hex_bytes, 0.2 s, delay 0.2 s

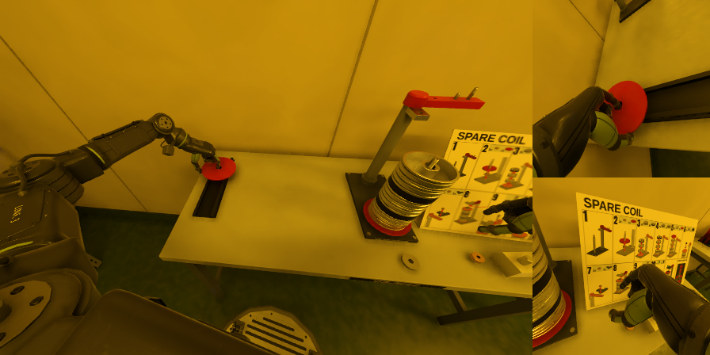R 538 378 229, -21 91 35, 71 -10 70, 29, tips 15 16 124, 15 77 126, 6 43 74, -10 41 66, -22 40 59. L -227 476 518, -1 100 0, -95 -1 -31, 32, tips 15 -15 124, 16 -79 126, 7 -44 64, -9 -41 57, -21 -41 52. Base. Head 17 45. Camera 513, 0 71 70, 100 0 0

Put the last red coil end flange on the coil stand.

7FE7FC7FC800800800B3980080080080080080080080080080080080080080080090386B80180280A527D2E8008008008008008008008008007FF7F27F1800800800800800800800800
